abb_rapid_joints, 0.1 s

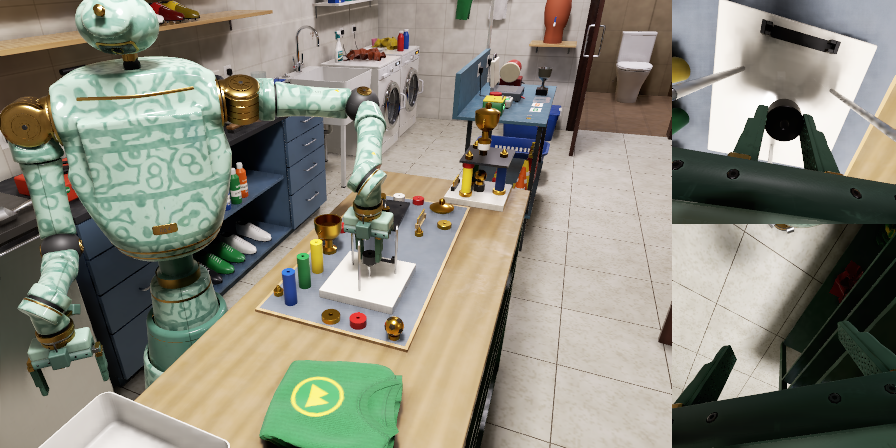R joints 6 2 -3 99 47 -126 48, 374 -235 806, 0 0 -100, 0 100 0, 110. L joints 68 82 -86 105 105 -90 11, 351 470 956, -7 6 -100, 67 75 0, 35. Torso joints 418. Base. Camera 1295 78 1581, -84 27 -46, 32 95 -3
T_ROB_R: MoveAbsJ [6.2,2.4,-3.5,98.6,47.0,-125.9,48.3], vmax, fine, tool0;
T_ROB_R: g_MoveTo 110.0;
T_ROB_L: MoveAbsJ [67.7,81.5,-86.3,105.4,104.9,-89.7,10.7], vmax, fine, tool0;
T_ROB_L: g_MoveTo 34.6;
Set_torso [418.4];
Set_base [0.0,0.0,0.0];

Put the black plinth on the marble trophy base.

T_ROB_L: MoveAbsJ [67.2,81.2,-86.5,105.2,104.4,-89.0,10.7], vmax, fine, tool0;
T_ROB_L: g_MoveTo 24.3;
